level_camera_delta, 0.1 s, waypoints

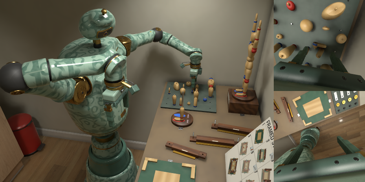R -106 546 702, 0 100 0, -39 0 -92, 110. L 330 867 1407, 0 100 0, 36 0 93, 71. Base. Camera 953, -4 54 84, 100 7 0

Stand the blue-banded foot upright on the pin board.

R500500500500499500500 L500524500500500501500 B499500500
